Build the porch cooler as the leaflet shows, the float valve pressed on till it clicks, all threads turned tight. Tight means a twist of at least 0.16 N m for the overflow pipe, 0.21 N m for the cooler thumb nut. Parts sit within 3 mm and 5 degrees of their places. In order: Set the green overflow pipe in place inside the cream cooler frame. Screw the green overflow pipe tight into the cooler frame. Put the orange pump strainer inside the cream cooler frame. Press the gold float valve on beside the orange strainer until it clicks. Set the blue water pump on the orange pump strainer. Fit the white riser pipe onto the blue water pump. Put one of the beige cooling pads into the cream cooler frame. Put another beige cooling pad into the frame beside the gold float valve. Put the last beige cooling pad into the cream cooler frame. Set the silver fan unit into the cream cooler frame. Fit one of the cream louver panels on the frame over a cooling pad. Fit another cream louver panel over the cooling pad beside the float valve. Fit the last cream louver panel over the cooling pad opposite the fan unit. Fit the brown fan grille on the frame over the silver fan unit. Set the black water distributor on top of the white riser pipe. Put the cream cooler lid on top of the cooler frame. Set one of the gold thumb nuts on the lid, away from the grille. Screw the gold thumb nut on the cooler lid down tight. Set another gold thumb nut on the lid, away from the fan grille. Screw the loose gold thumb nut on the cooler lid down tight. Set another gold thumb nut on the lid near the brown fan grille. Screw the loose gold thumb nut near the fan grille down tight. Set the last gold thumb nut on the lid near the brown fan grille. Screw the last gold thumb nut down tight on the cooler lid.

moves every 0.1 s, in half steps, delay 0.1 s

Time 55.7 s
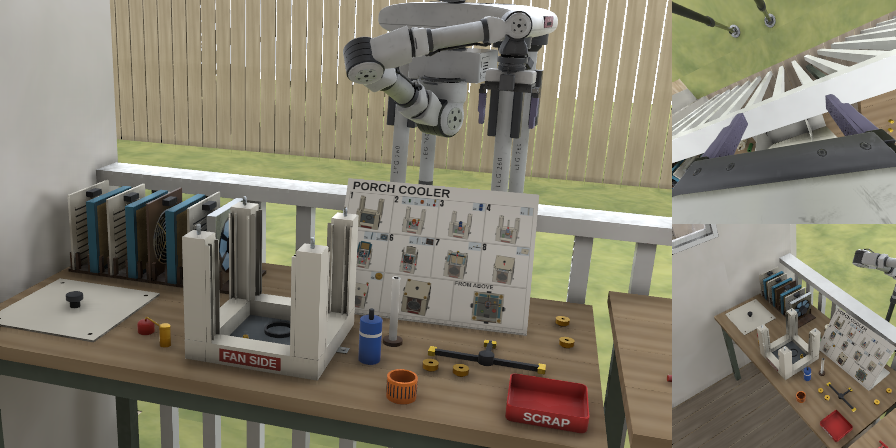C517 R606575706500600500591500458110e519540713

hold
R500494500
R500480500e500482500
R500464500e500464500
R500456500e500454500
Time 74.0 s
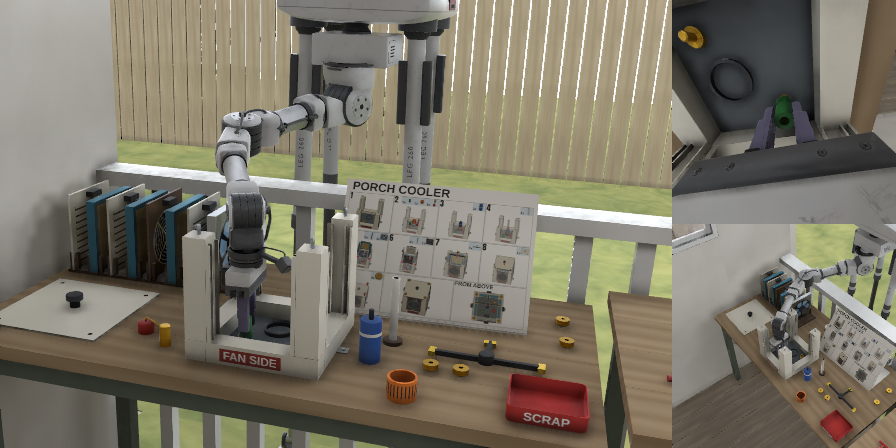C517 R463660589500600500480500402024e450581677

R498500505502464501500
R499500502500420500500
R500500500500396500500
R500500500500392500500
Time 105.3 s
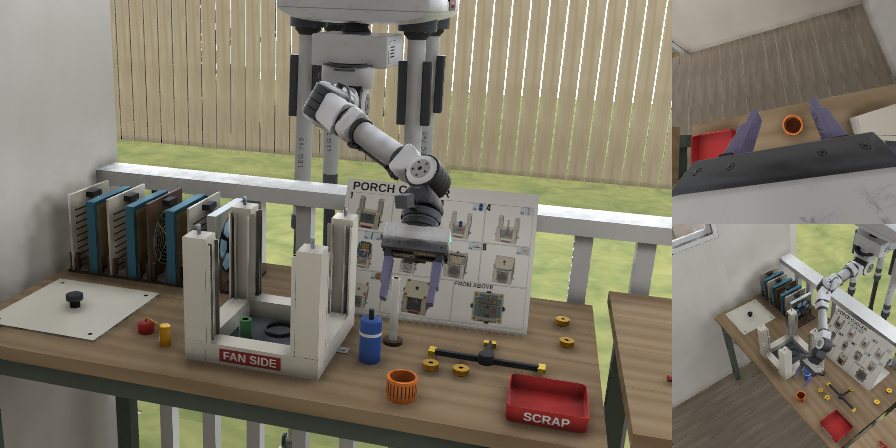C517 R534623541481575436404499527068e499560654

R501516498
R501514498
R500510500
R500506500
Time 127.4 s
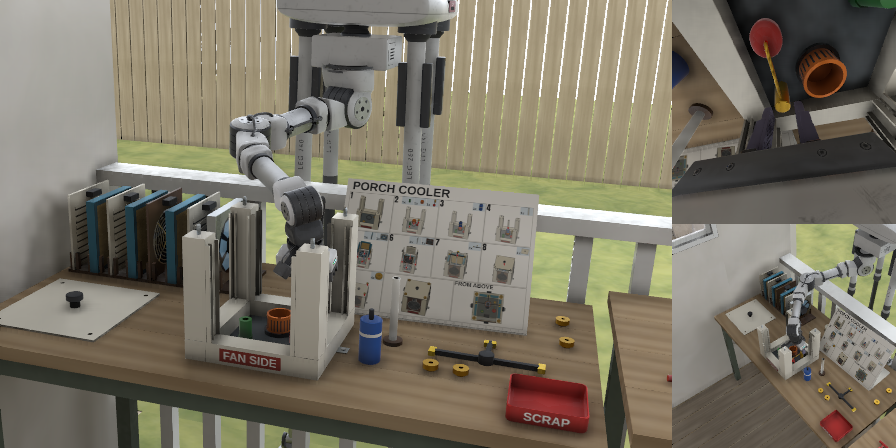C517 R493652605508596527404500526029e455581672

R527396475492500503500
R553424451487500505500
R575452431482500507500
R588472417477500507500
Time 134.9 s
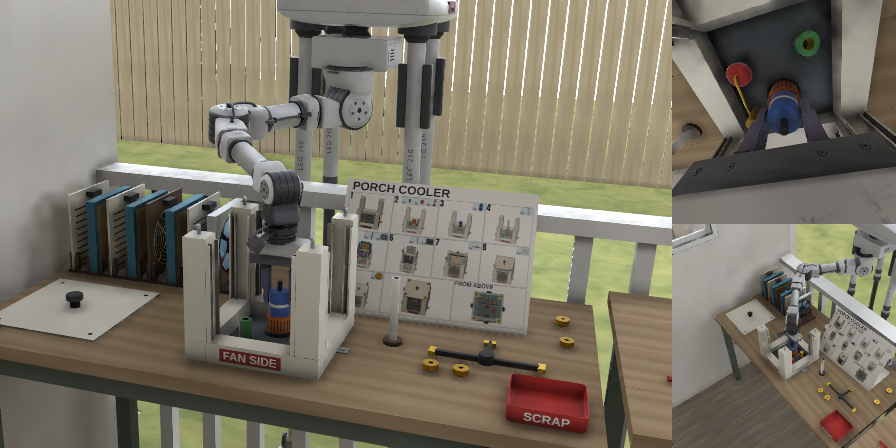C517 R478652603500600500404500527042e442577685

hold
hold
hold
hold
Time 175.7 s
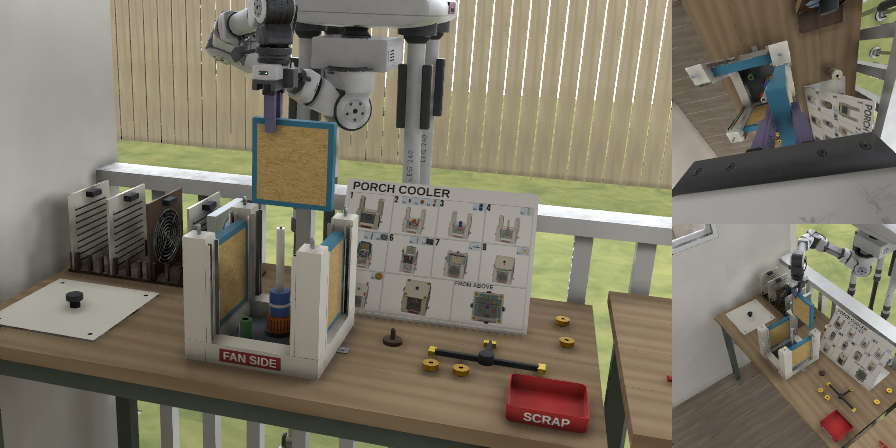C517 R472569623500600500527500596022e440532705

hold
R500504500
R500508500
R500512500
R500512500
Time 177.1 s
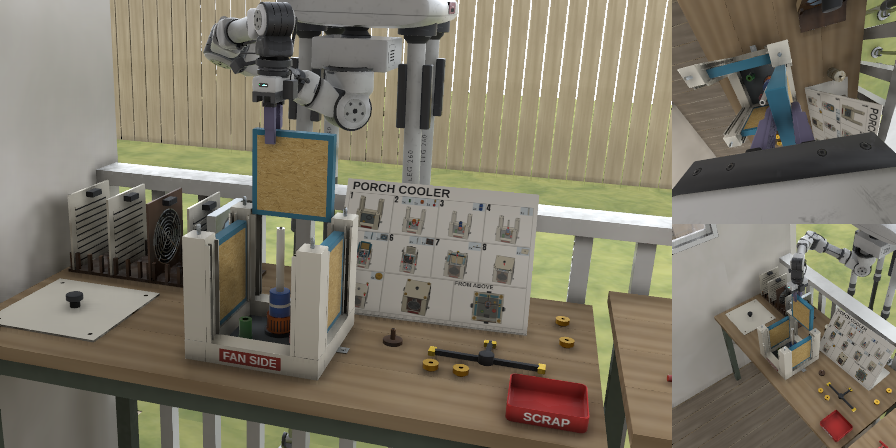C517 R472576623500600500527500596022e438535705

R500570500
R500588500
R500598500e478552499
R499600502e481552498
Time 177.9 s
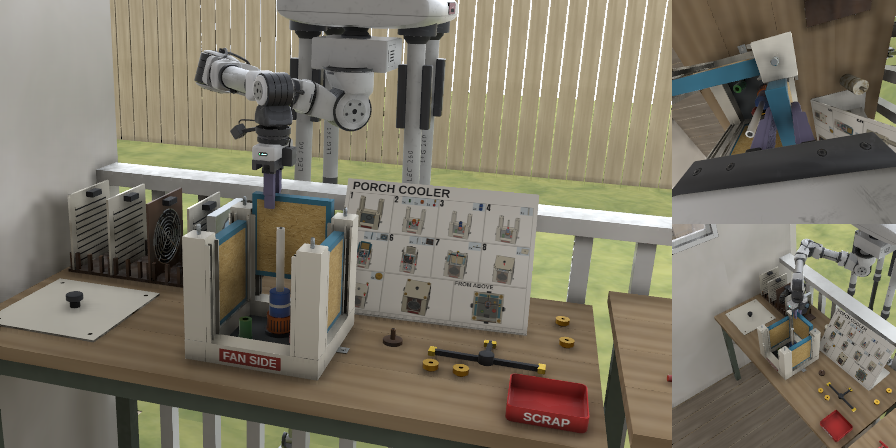C517 R472610623499600501527500596022e432550704

R500550500
R500528500
R500510500
hold
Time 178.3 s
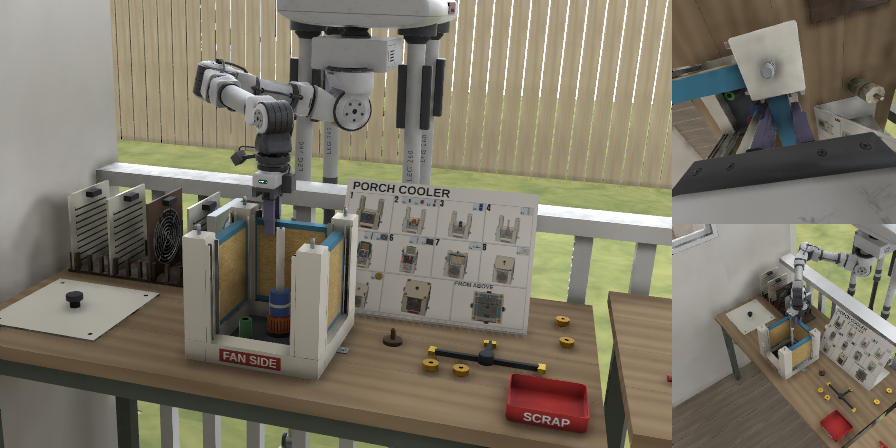C517 R472621623499600501527500596022e431555704

hold
R500500500501500498510
R500500500501500498508
hold
hold
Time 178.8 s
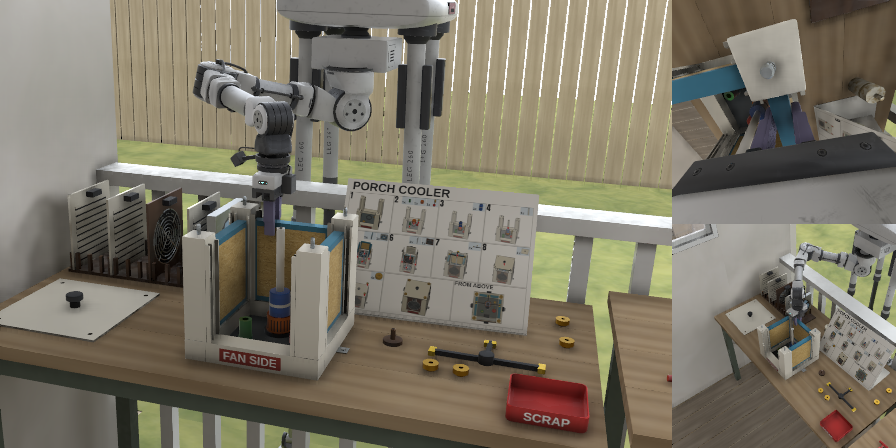C517 R472622623500600501527499596022e431555704

hold
hold
hold
hold
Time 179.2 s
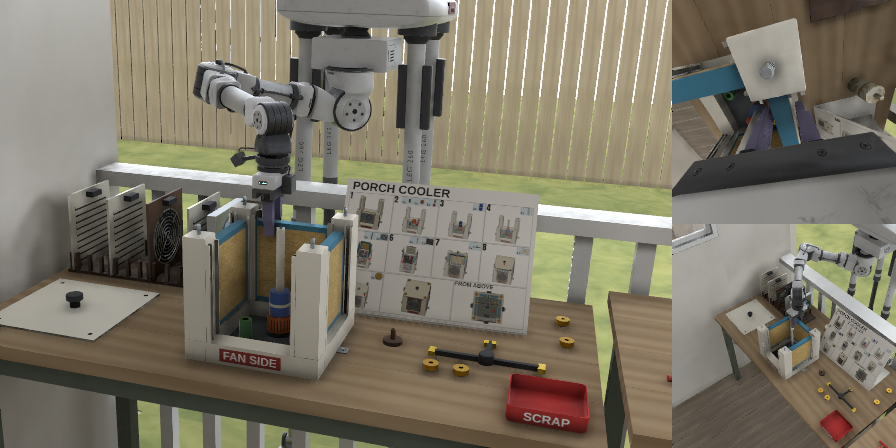C517 R472622623500600501527499596032e431556704

hold
hold
R500474500
R499444502
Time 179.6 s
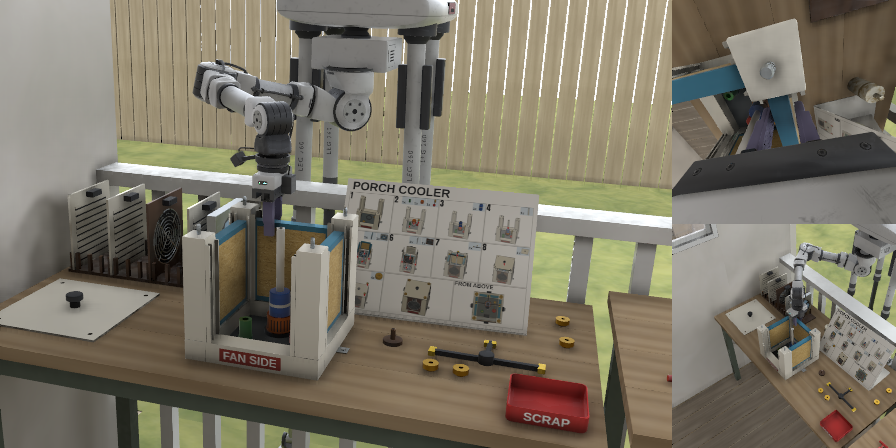C517 R472622623500600501527499596030e431556704

R495410506499500502500
R490398517501500503536
R479414543501500507500
R466446572502500510500e484466565
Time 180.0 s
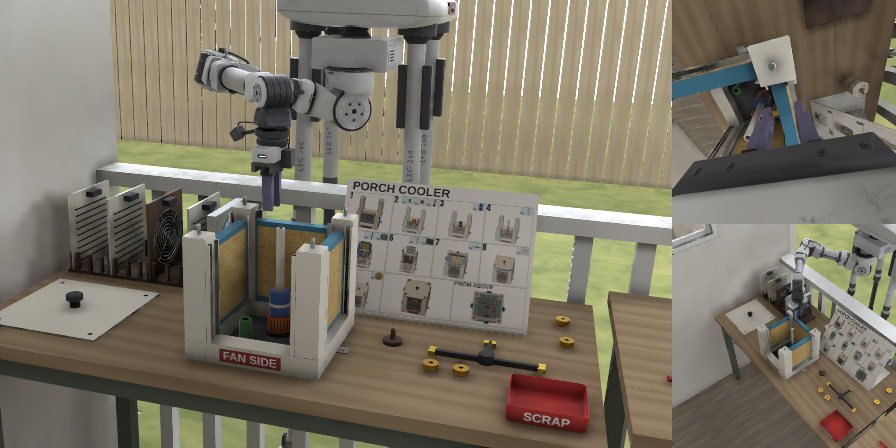C517 R471609624499600500527500596030e432547706

R451484599505500513500
R446510612506500516500
R443526617505500518500
R444530615505500518500
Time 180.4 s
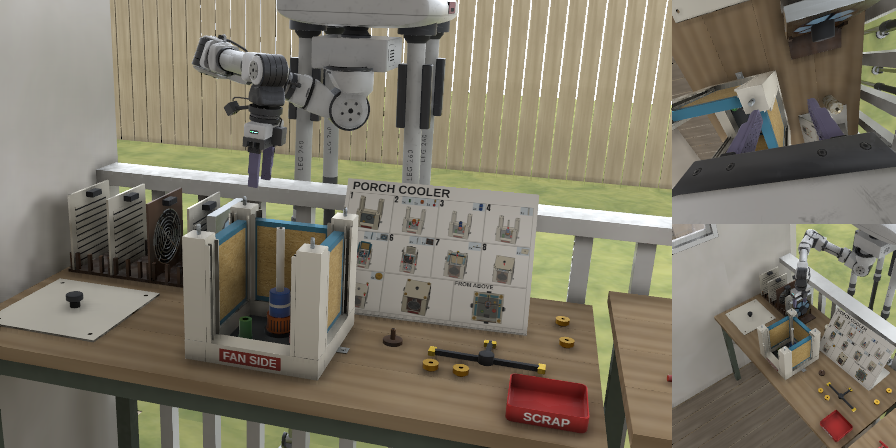C517 R462600642490599503527500596066e428542723

R446542612506500516500
R450558602505500513500
R461580581504500511500e490528570
R472594558503500508500e488538541
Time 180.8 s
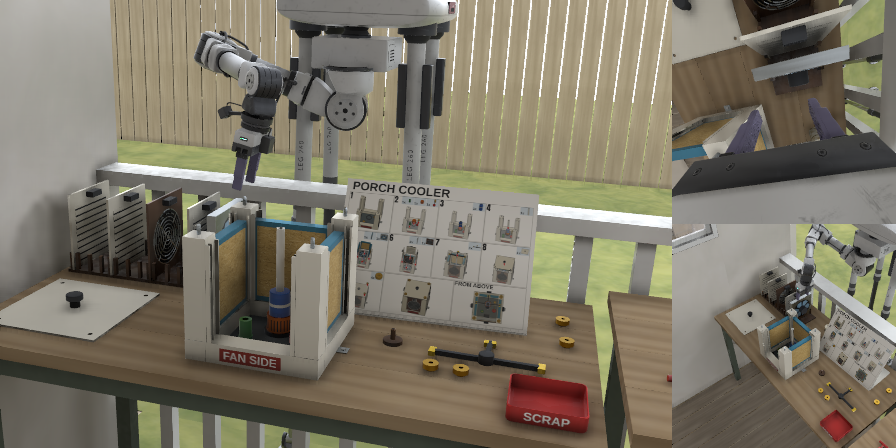C517 R452607663480598505527500596066e426541744

R485590533502500505500e490536513
R493574515e490532498
R498548504
R500524500
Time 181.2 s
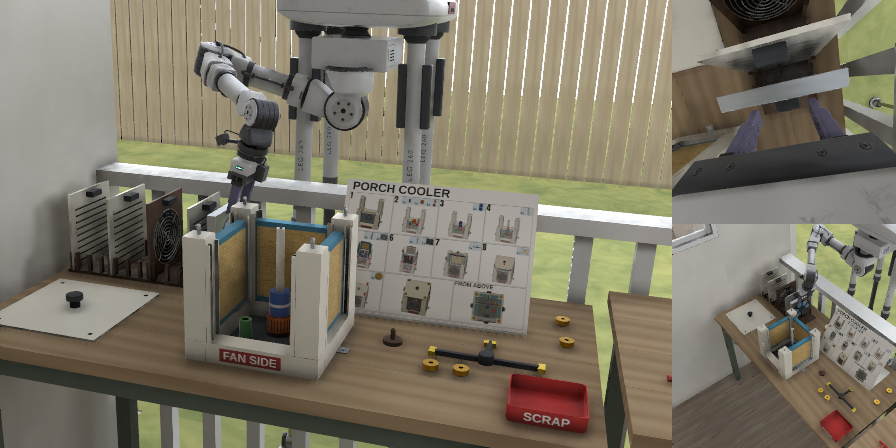C517 R447626673475597507527500596066e423548749

R500512500
R500506500
hold
hold
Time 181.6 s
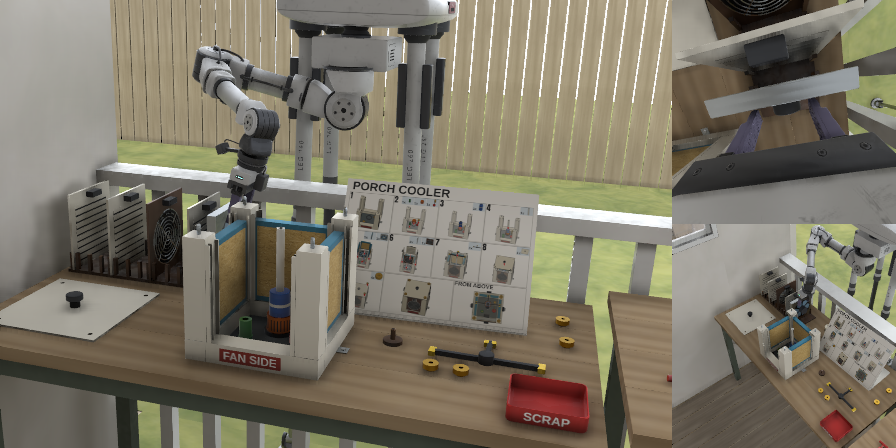C517 R447630673475597507527500596066e423550748

R500522500
R500542500502500501500
R500556500
R501556498
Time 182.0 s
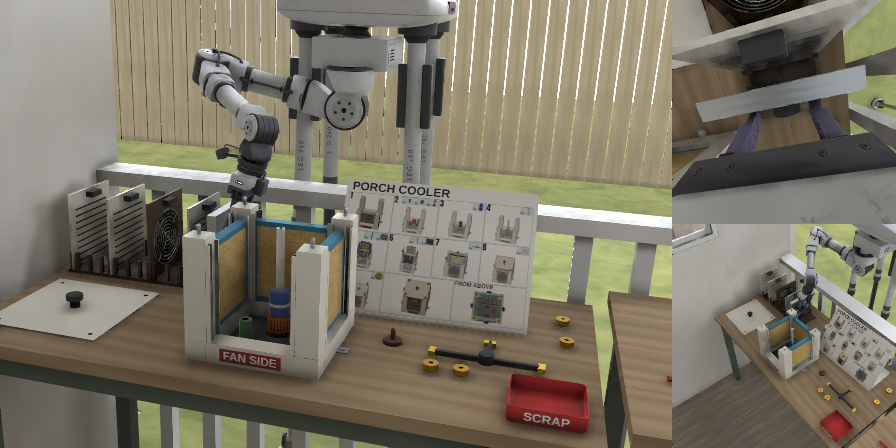C517 R447634673475596507527500596066e422552747

R500554500
R500548500
R500534500
R500518500500500500460
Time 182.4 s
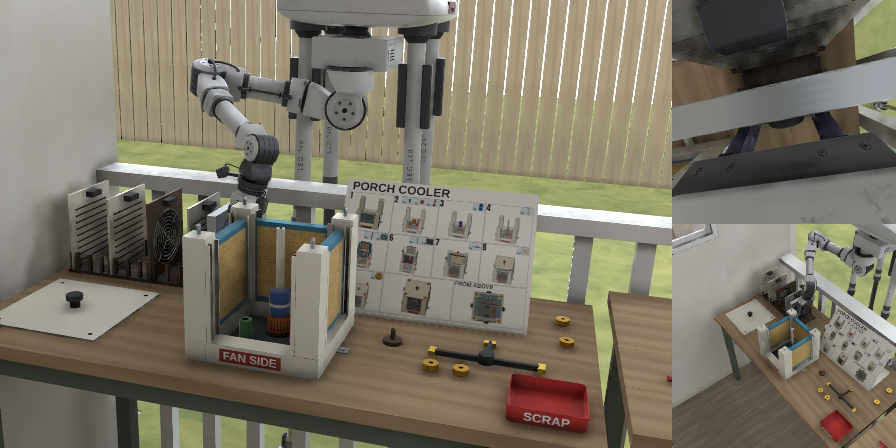C517 R447646673475596508527499596066e421558744

R500508500500500500460
R498504499500500500460
R500502500500500500460
R500500500500500500490
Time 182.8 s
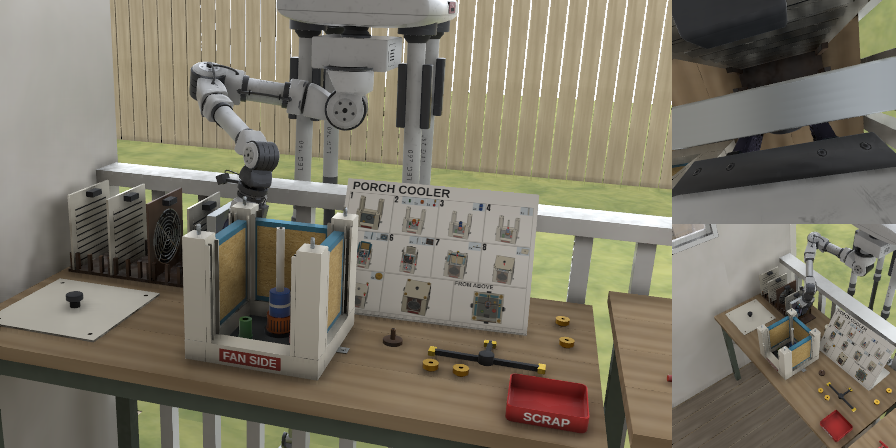C517 R447648673475596508527499596051e421560744

R500500500500500500490
R500500500500500500490
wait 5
R500474500
R500442500
R498404499
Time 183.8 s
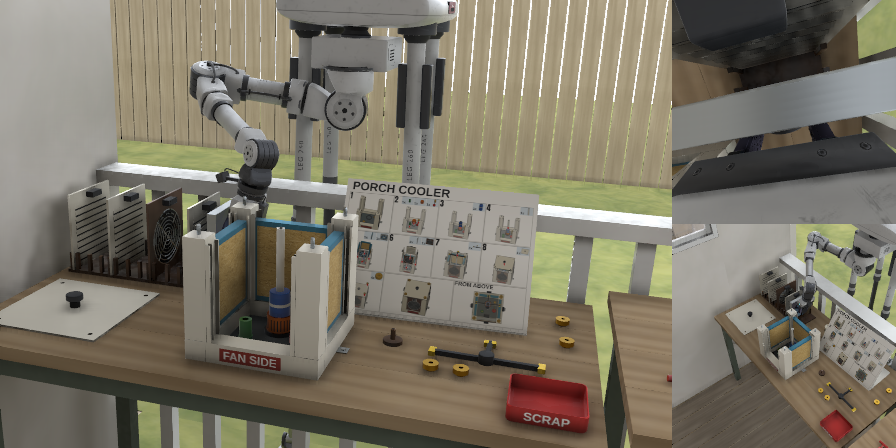C517 R447645673475597508527499596051e421559744

R500376500
R500362500
R501362498
R501366492499498502500e515460515
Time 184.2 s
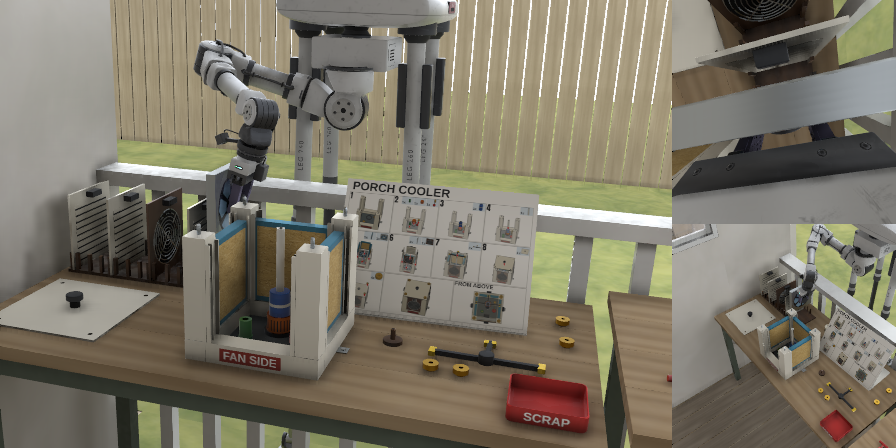C517 R447624673475597508527499596051e424547749

R502366481499492502500e504488500
R507374459500482500500e504486476
R513386438500470500500e509470449
R520408410501458503500e511470422
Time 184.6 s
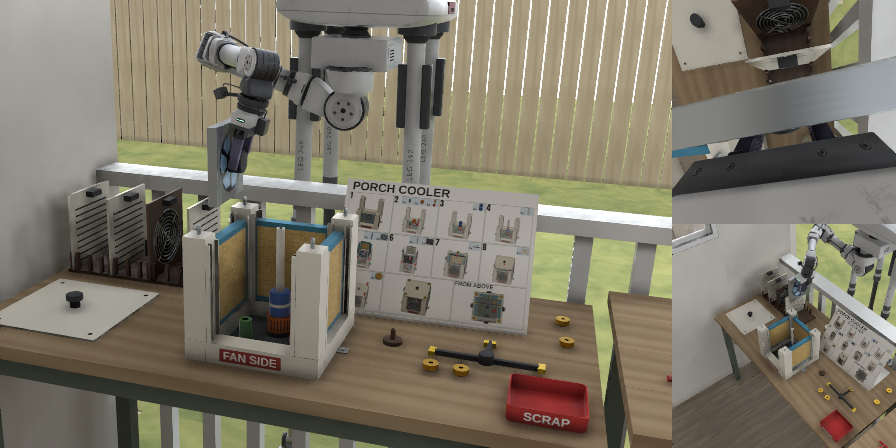C517 R448595668476597505519499598051e426541749

R523428390499450502500e511480406
R527456376499444502500
R529476371499442502500
R531490367499440502500
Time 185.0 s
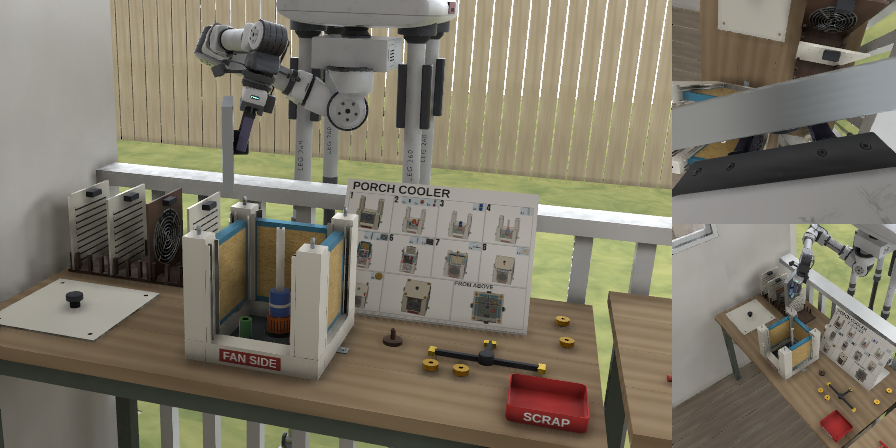C517 R453583645475597497482499598051e428537731

R532494365497438501500
R532496365497438501500
R531496367497438501500
R531496367497438501500
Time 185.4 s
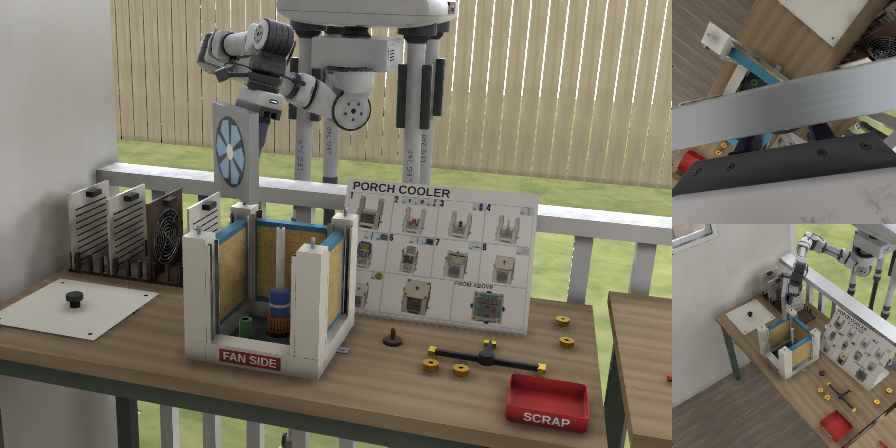C517 R460582618479597487442499582051e433540710

R531496367497438501500
R530496373497442503500
R528496383497446503500
R524496401495454502500
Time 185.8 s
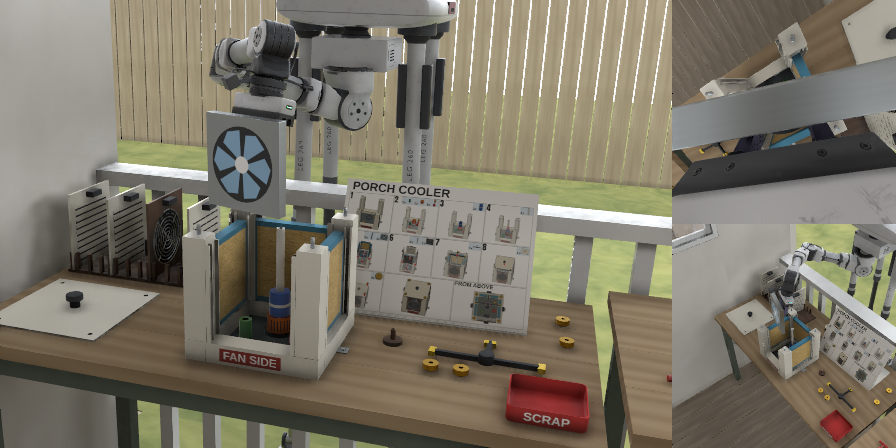C517 R466582595486597481416499555051e443544690

R518500420496464500500
R511512446497476501500
R507524466497484501500
R503524484497492501500
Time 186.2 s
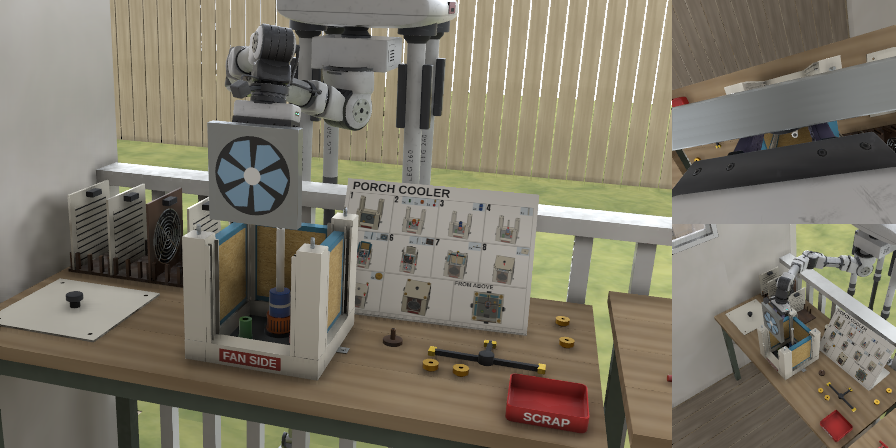C517 R470584578492597477404499529051e453547678

R501516494
R500506500
R499502502
hold
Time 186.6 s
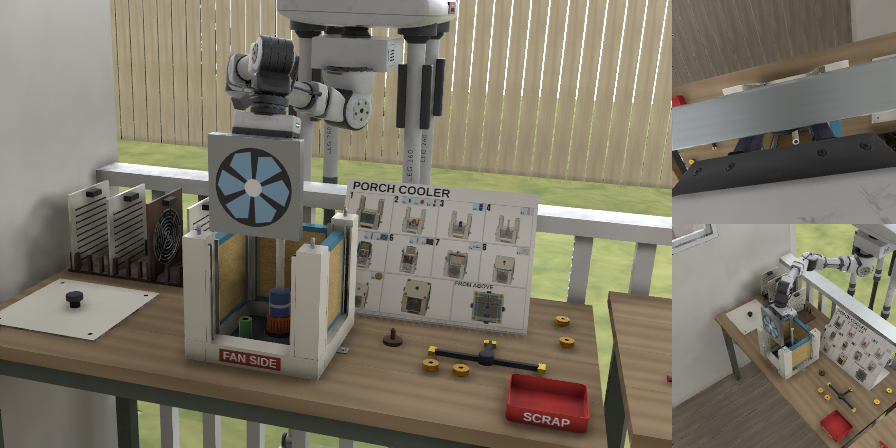C517 R471588576493597476404499527051e454550677

R499498502
hold
hold
R500494500497500501500
hold
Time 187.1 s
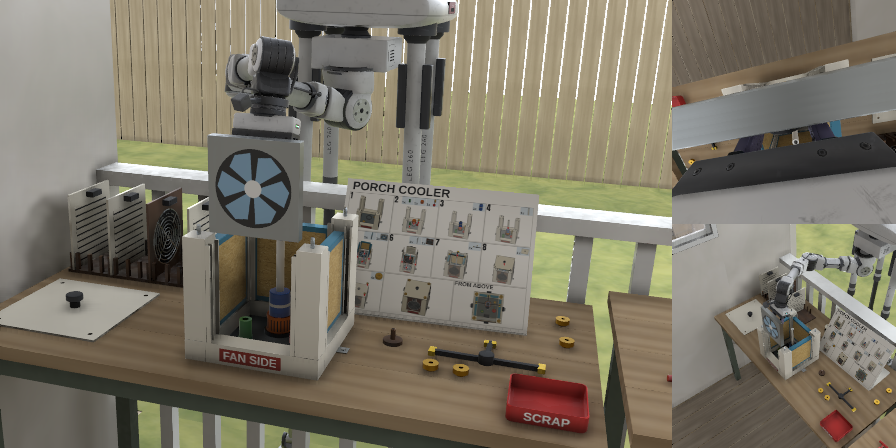C517 R471588577493597476404499527051e453550677

R500496500
R501502503
R501506503
R499508502
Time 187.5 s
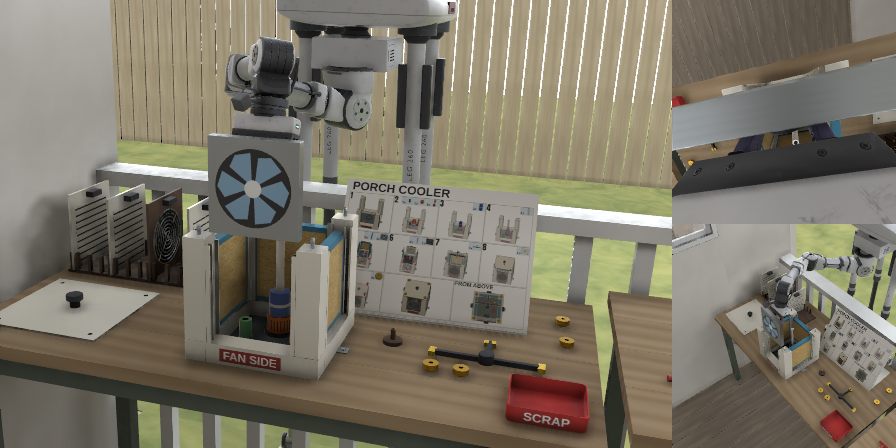C517 R470588576492597476404499527051e453550677

R500508500
R500508500
R502504501
R499500502
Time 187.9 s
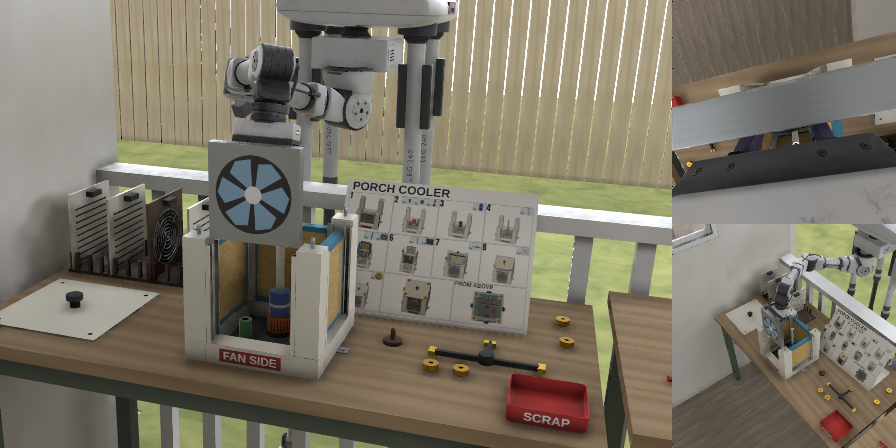C517 R471591576493597476404499527051e452551677

hold
hold
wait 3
R501494503
hold
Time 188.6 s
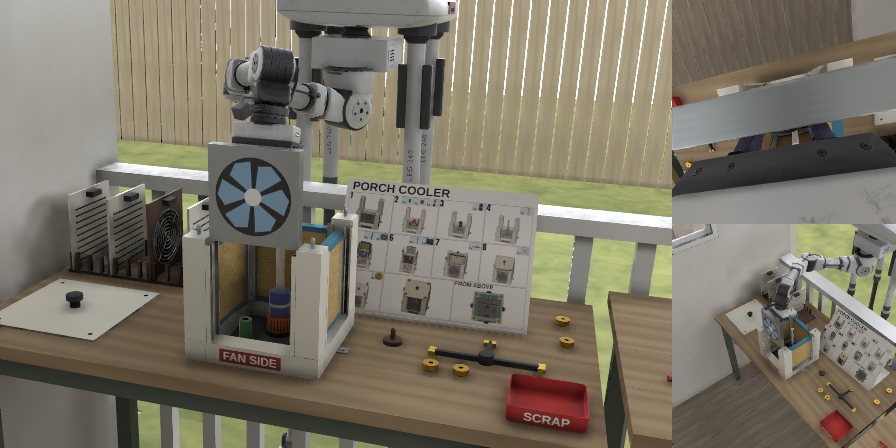C517 R470592577493597476404499527051e452552678

hold
R500494500
hold
R500496500
R500506500
R500520500
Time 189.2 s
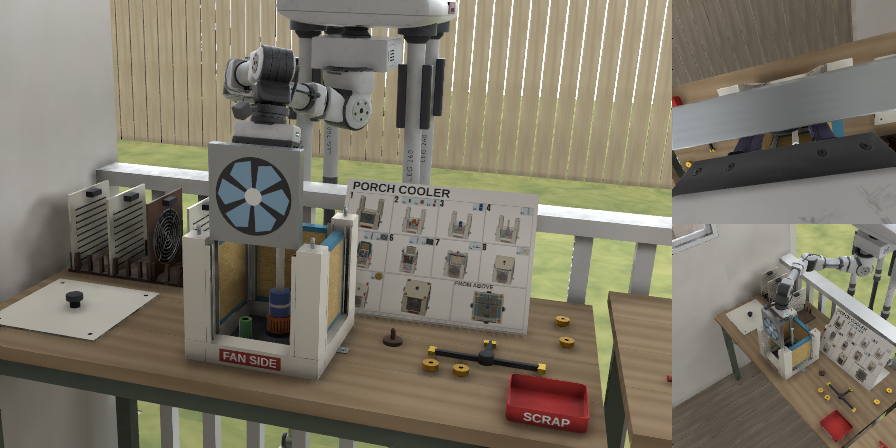C517 R471592577492597476404499527051e452552678

R499536502
R501548503
R502566501
R502584501
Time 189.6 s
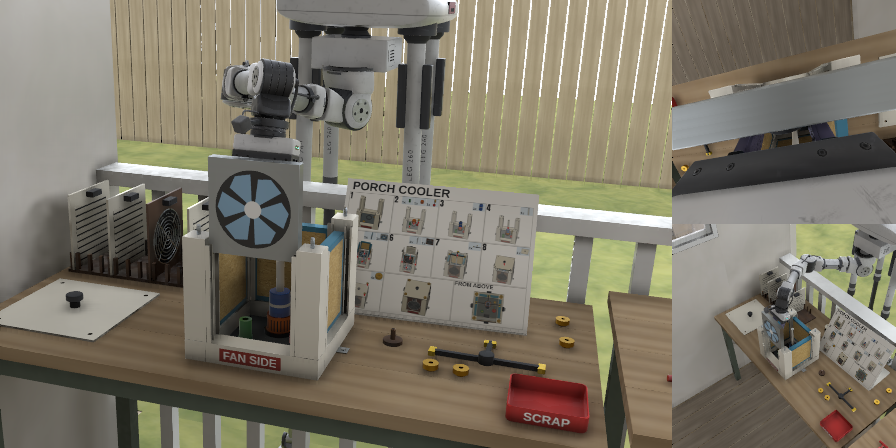C517 R470599577492597476404499527051e450555678

R500596500
R500596500
R500594500e494554499
R499594502
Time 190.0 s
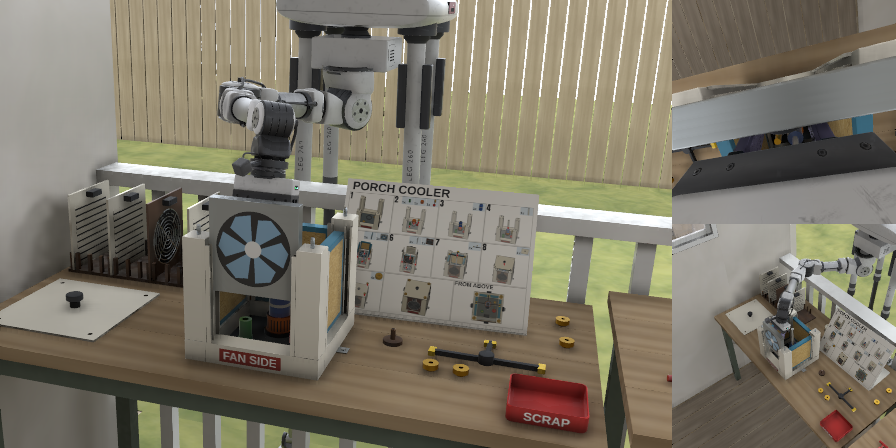C517 R471618577492597476404499527051e448564678

R499584502
R500568500
R502544501
R502524501
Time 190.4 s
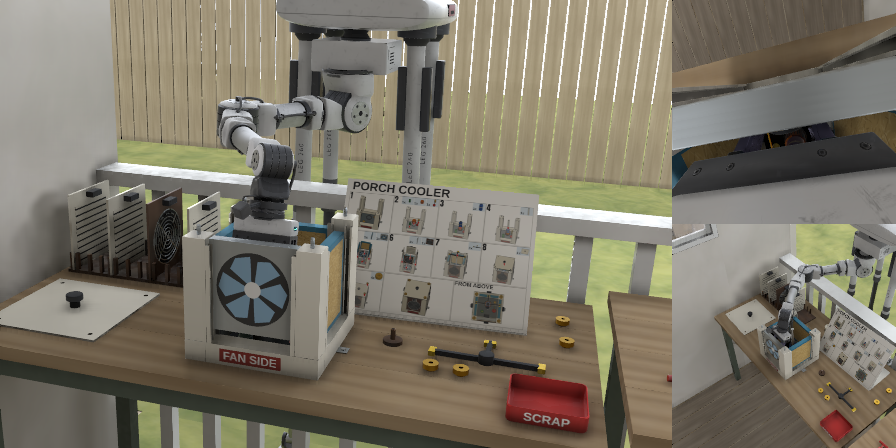C517 R470637577492597476404499527051e448574678

R500506500
hold
hold
R500498500500500500510
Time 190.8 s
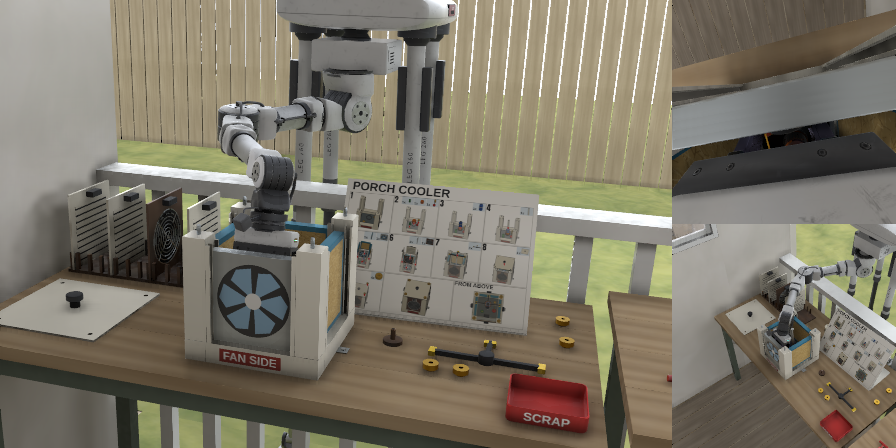C517 R471641577492597476404499527051e448576678

R500496500500500500508
hold
hold
hold
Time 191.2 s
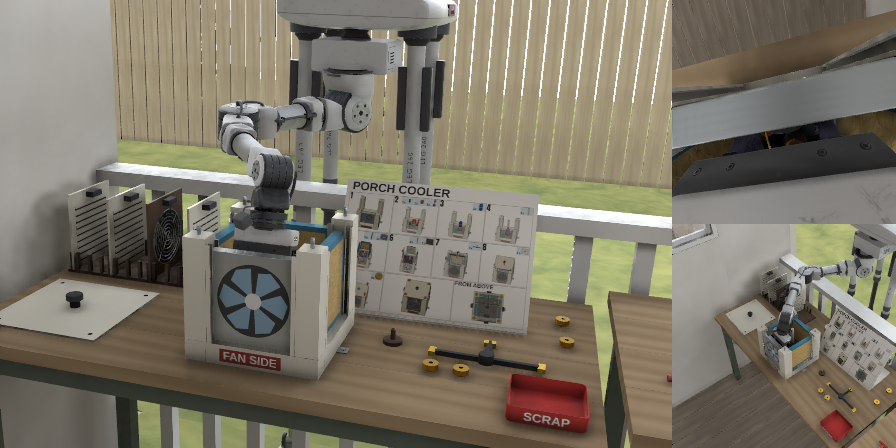C517 R471640577492597476404499527061e448576678

hold
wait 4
R500502500
hold
hold
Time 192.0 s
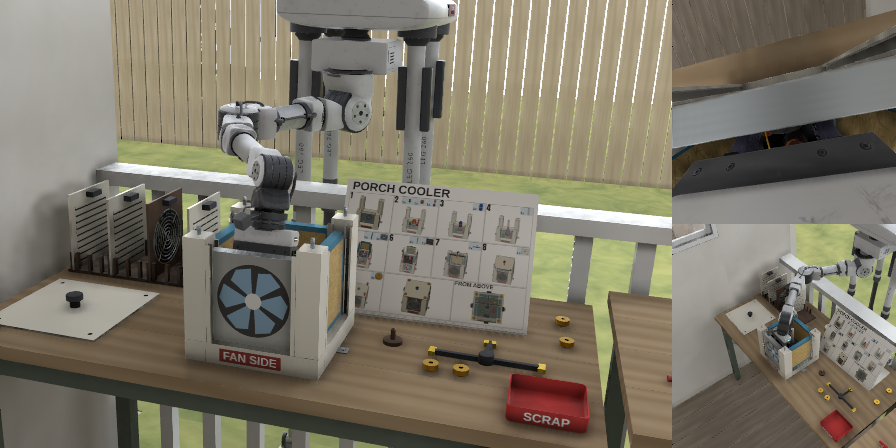C517 R471640577492597476404499527059e448576678

hold
R500472500
R500440500
R497402501
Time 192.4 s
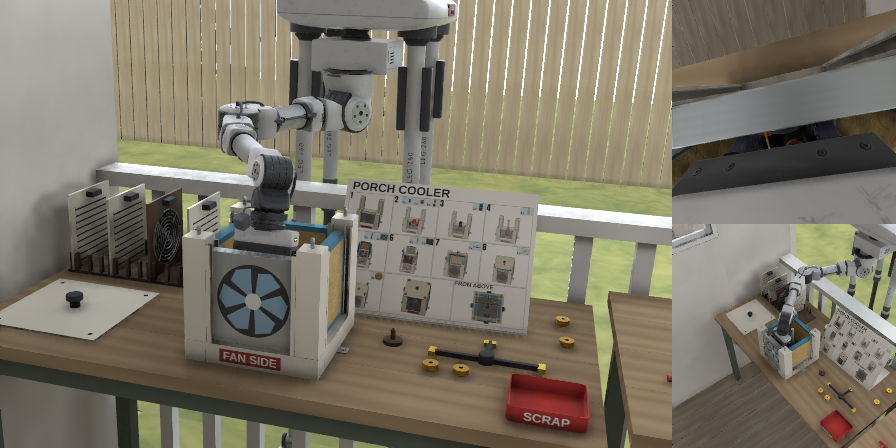C517 R471639577492597476404499527059e448575678

R494384508502498501500
R474390528504490502500
R453416551505482504495
R428452577506474505500
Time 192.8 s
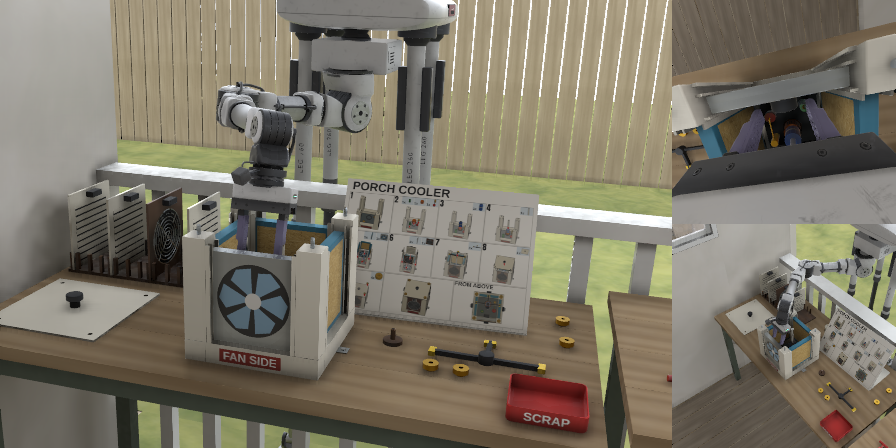C517 R470620578492597476403499526059e447564680

R414478593508466506500
R407492601508464506500
R407494601509464504500
R407494601509464504500
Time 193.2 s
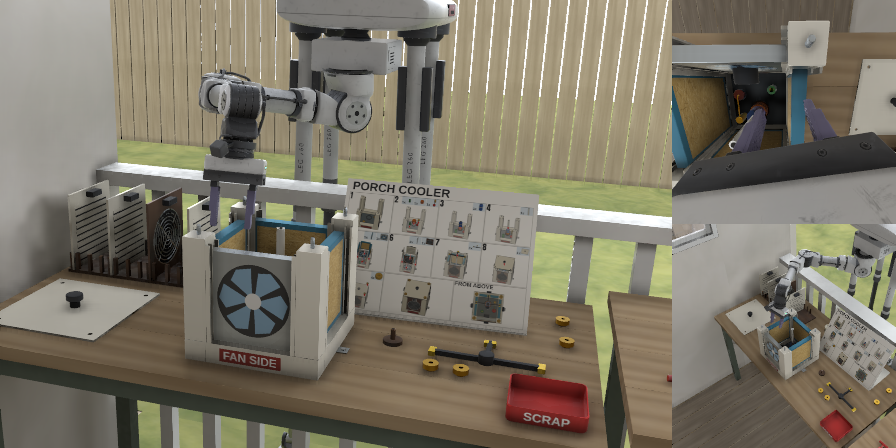C517 R455611594493597479400494506054e434560697

R406494603511464505500
R408494603508464506500
R409492602509464504500
R407494601509464504500
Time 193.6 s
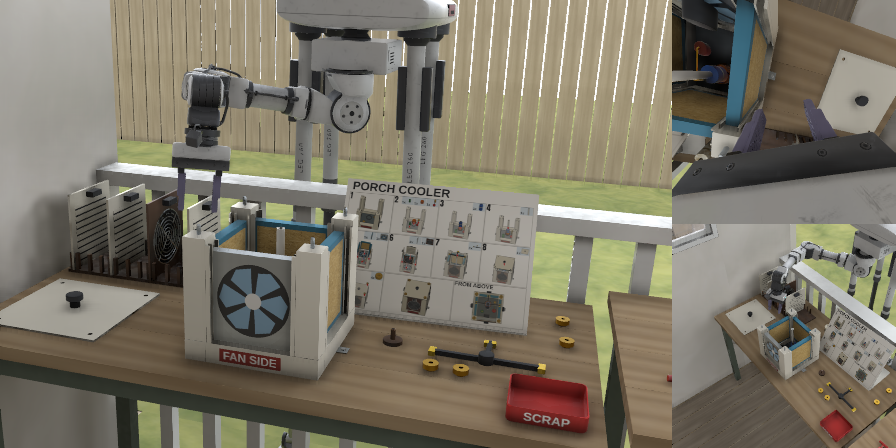C517 R433609617495598483403491477054e425560717

R407494601509462504500
R407492601507462503500e487512584
R406492603508464501500e492510577
R407494601508464501500
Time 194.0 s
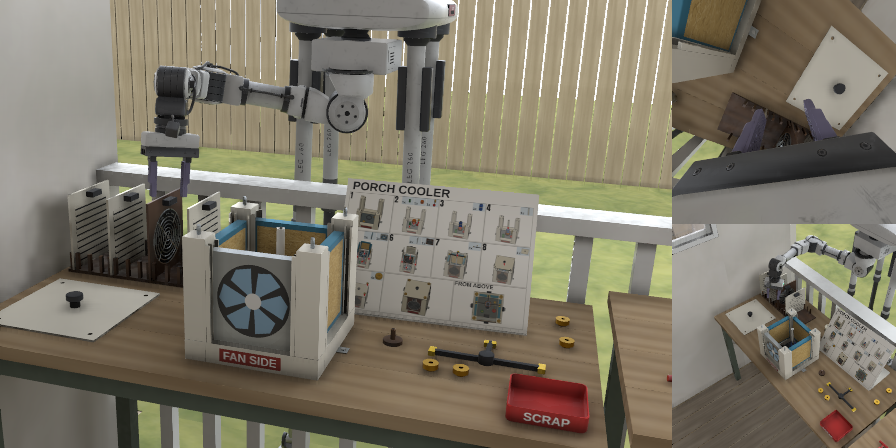C517 R416608635496599487411491455054e421561735

R407492601507462503500
R409490602507462503500
R409492602508464501500
R407494601508464501500
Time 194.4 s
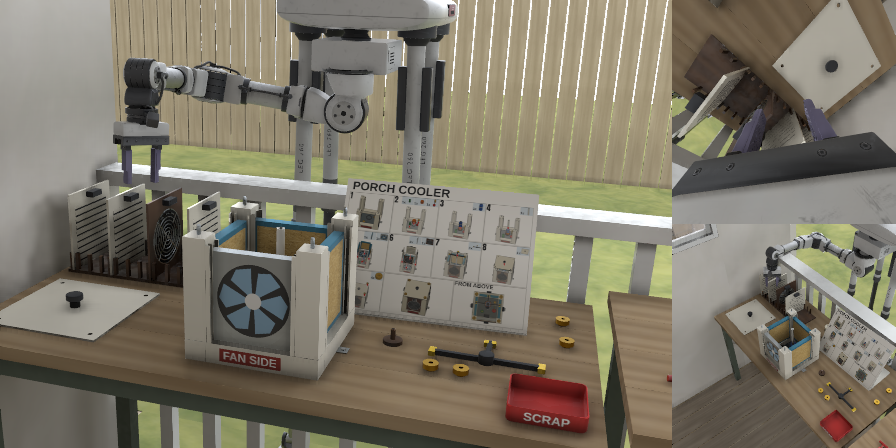C517 R397606656498600491426492433054e421562750

R407494601508462501500
R407492601508462501500
R408492599506462501500
R414492595506466501500
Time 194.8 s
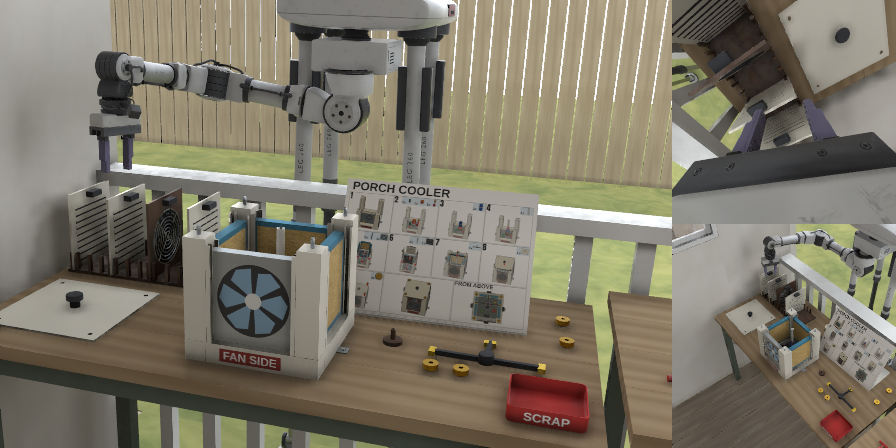C517 R376604679499600496449497414054e422561759

R422496586506468501500
R441508563504476500500
R462520542504484500500
R483524519502492501500
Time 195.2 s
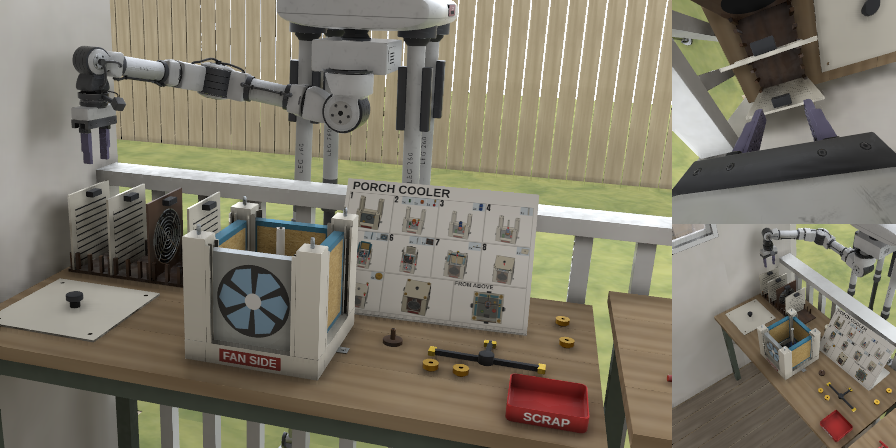C517 R360604697501600500469500405054e423561761

R493518506
R500512500
R500508500
hold
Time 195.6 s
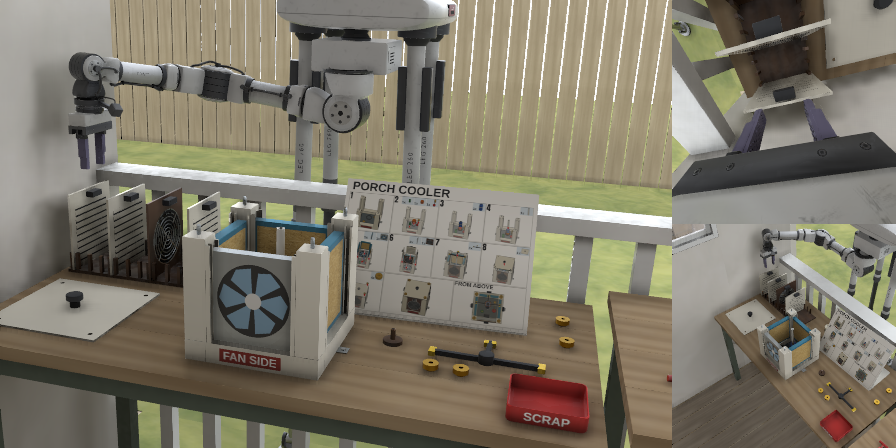C517 R358608699500600500472500404054e422563761

hold
R501500498
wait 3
R500522500
R500544500
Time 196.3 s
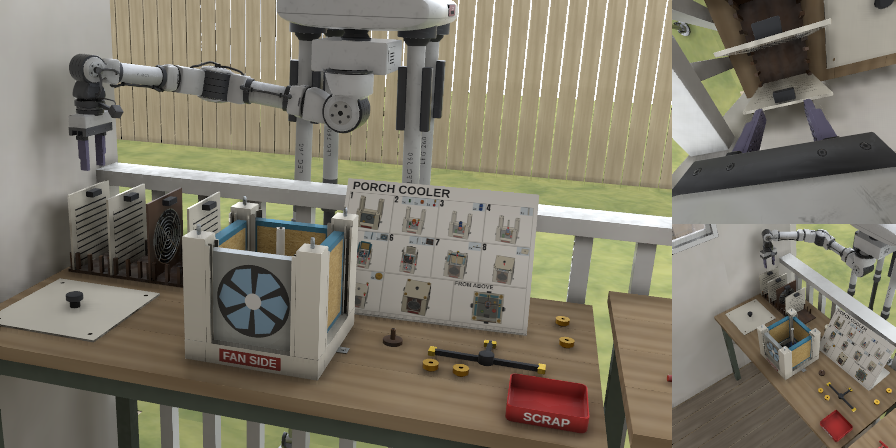C517 R358608699500600500472500404054e422563762

R500560500500498500500
R501558498
R500558500
R500550500
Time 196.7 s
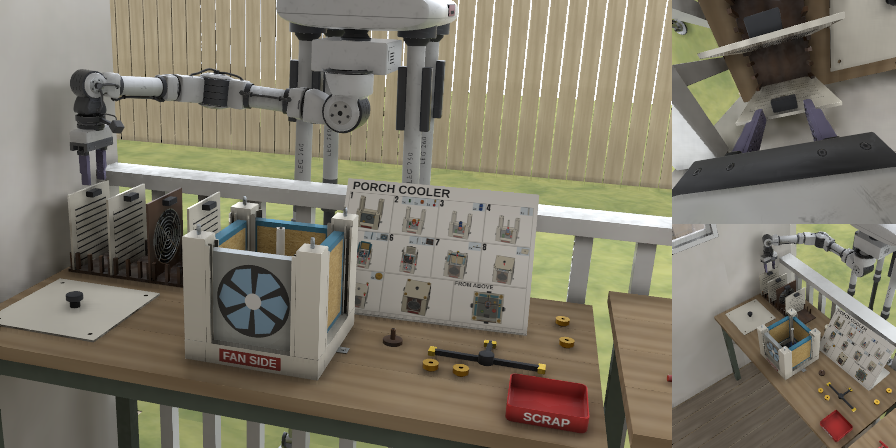C517 R358619699500600500473501404054e422568763

R500536500
R500520500500500500460
R500510500500500500460
R500506500500500500460
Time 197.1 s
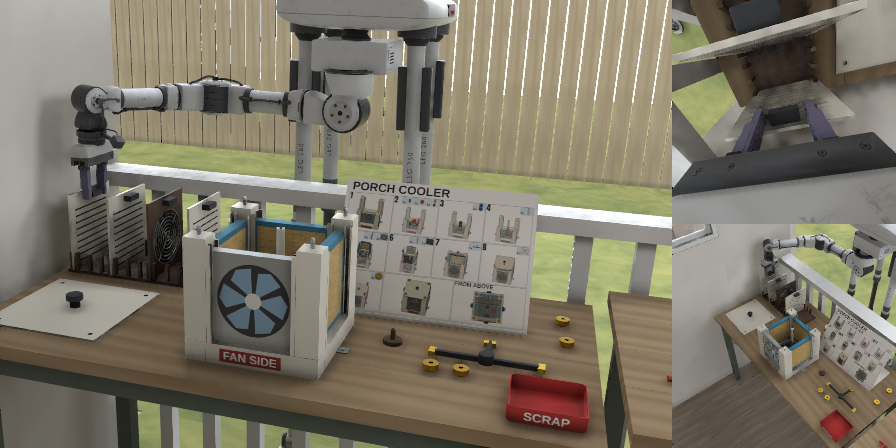C517 R358627699500600501473501404054e422572763

hold
R500500500500500500460
R500500500500500500490
R500500500500500500490
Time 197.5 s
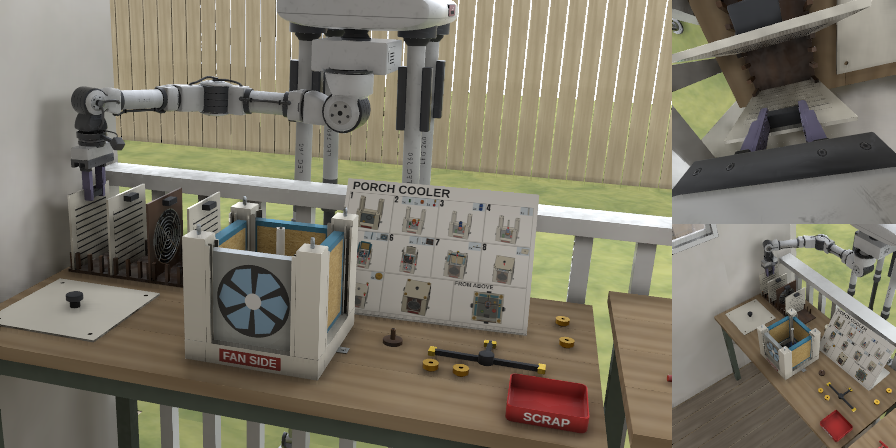C517 R358627699500600501473501404039e422572763

R500500500500500500490
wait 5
R500470500
R500438500
R500398500
R500374500
